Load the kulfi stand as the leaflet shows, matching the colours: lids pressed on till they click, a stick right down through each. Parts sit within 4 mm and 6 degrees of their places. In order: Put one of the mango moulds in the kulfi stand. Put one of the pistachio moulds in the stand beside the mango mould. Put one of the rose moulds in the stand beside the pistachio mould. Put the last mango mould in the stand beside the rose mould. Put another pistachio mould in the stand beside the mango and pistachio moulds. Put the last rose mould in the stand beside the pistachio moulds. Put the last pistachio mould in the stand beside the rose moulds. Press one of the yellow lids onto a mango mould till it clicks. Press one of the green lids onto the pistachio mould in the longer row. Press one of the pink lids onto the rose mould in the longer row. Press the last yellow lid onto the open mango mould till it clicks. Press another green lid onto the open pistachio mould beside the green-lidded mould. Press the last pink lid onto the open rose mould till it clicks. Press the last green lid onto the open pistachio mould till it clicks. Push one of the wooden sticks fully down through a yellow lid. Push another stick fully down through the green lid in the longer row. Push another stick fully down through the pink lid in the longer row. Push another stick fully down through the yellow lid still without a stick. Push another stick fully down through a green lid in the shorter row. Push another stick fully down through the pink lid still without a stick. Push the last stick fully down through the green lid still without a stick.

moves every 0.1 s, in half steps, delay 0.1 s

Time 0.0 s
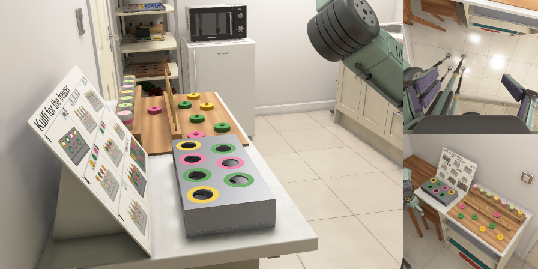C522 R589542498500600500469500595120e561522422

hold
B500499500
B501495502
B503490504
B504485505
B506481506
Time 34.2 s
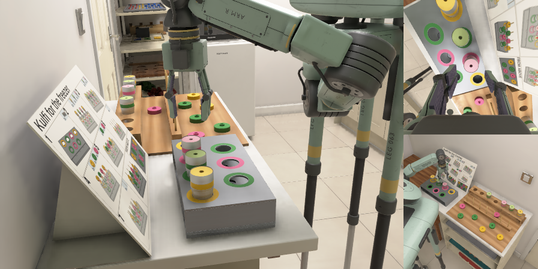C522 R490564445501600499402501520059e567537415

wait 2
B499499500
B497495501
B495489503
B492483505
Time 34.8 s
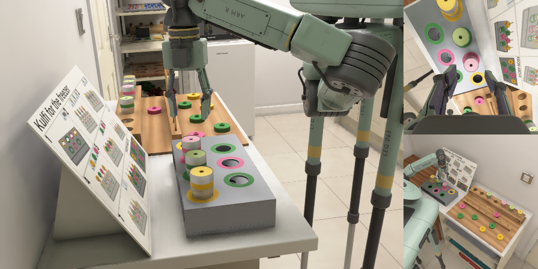C522 R490564446501600499402501520059e567537416

B490477506
B487472507
B485467509
R500500503500500500500 B484465510
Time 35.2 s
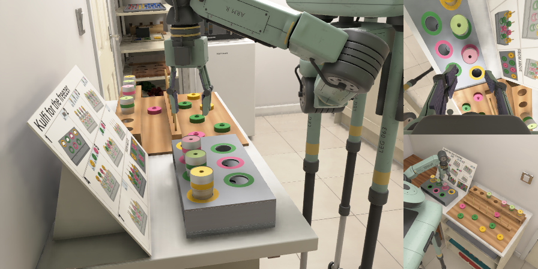C522 R490564453501600499402501518060e568537425

R500500500 B483462510
B481459511
B480457511
B480457512
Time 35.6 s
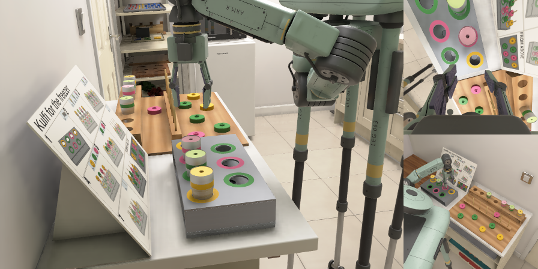C522 R491564467501600499401501515060e570537441

B481458512
B482459511
B482461510
B483464510
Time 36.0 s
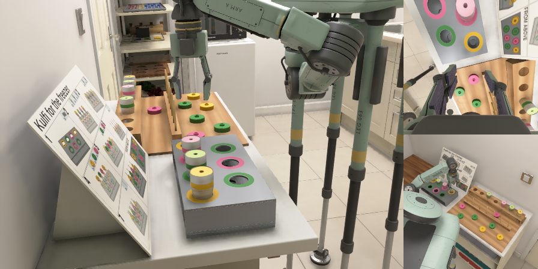C522 R491564482501600499401501512060e570537459

B485468509
B487472507
B489477506
B492483505
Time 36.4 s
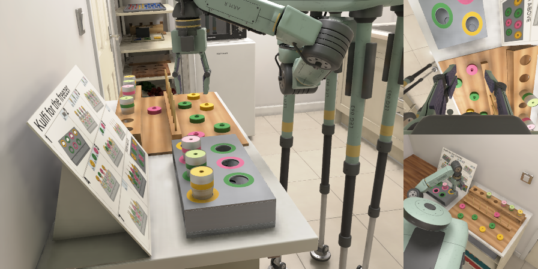C522 R490564494501600499400501509060e571537473

B495488503
B497494502
hold
hold
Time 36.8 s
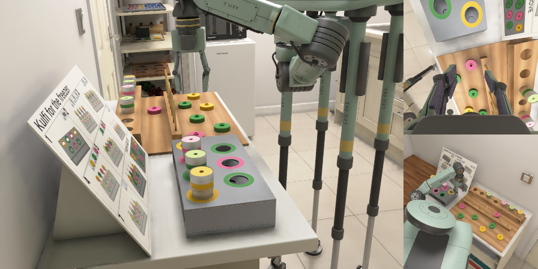C522 R490564499501600499400501508059e571537478

hold
hold
hold
hold
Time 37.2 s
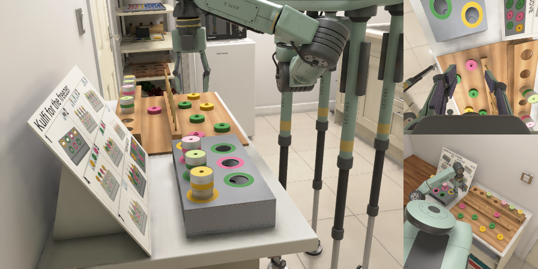C522 R490564499501600499400501508060e571537478

R500488500
R498478504500502500500
R492480515500506500500
R483492529500508500500
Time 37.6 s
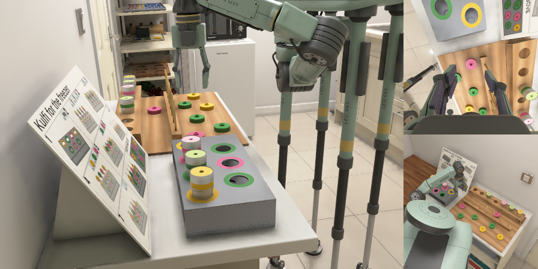C522 R490561500500600499400500509060e570536479

R470498550500510500500
R459500568500510500500
R452500580500510500500
R447502590500510500500
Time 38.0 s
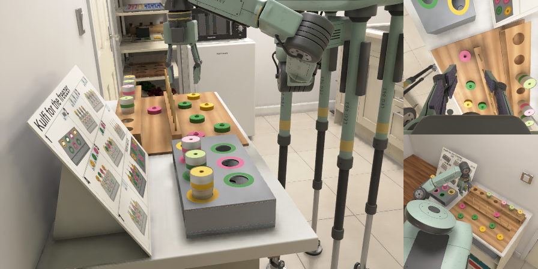C522 R483560511501600499401501516060e563534481

R446504591500508500500
R444504596501508501500
R446504591501508501500
R446504591501508501500e429482544
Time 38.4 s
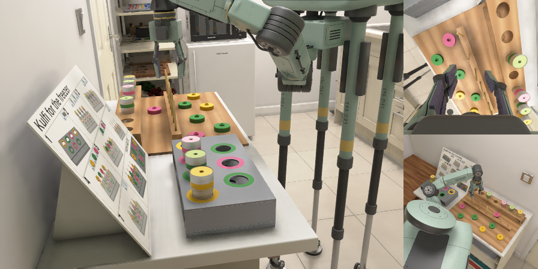C522 R471561531501600499403501523060e546530487

R446504591501508501500e421500544
R446504594501510501500e411518545
R444506593501512501500e415514552
R446506591500512503500e427502560
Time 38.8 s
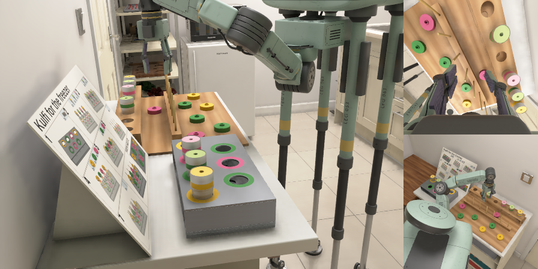C522 R460562551501600500405501530059e528530497

R446504591500512503500e432500568
R446506594501512501500
R444506593501510501500
R444506593500508503500
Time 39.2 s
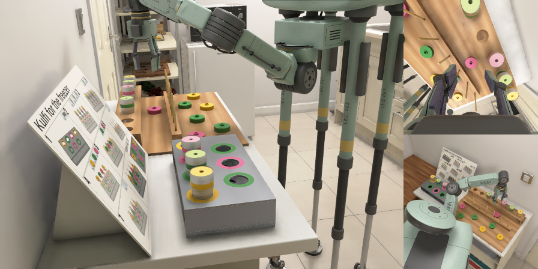C522 R448563571501600500407501538059e513531512

R444506593500508503500
R446506591501508501500
R446506591501508501500
R449508586500508503500
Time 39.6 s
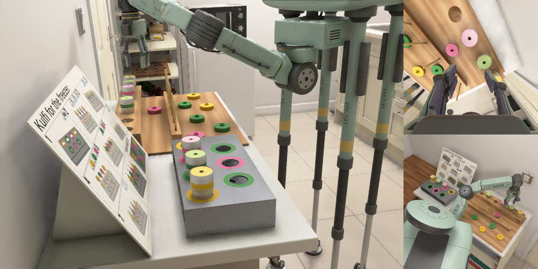C522 R437564591501600500410501543060e501532532

R453508579500510503500
R461508564500510503500
R470508544500510503500
R479510528501508501500
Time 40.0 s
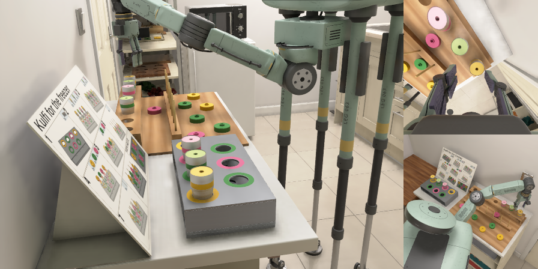C522 R428566607501600499413501549060e494535553

R488518514501504501500
R496524504
R499522499
R500514497
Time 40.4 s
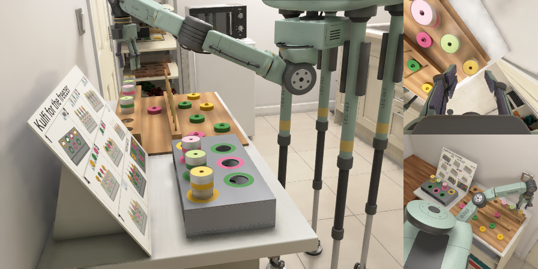C522 R426570610500600500415500552060e493538558

hold
hold
R499500501500502500500
hold
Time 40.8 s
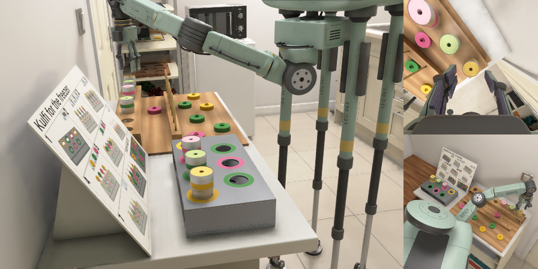C522 R426571610500600500415500552060e493538556

R500500500
R501502499
R500514500
R500530500
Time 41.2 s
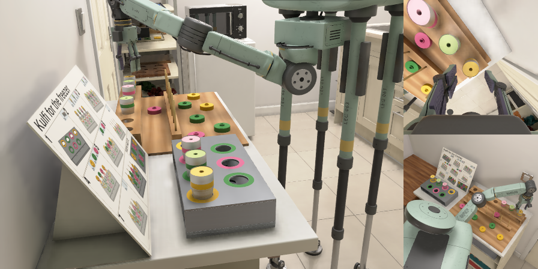C522 R426571610500600500415500553060e492538556

R499544499
R499548499
R500540500
R500526500500500500478
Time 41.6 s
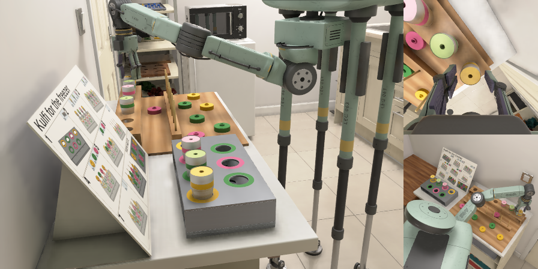C522 R426580610500600500415500553060e491542553

R500516500
hold
hold
hold
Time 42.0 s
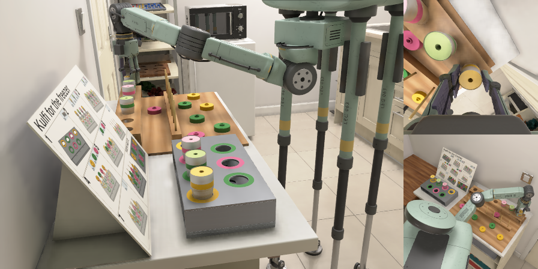C522 R426583610500600500415500553043e491543551

hold
R500482500
R500462500
R500436500
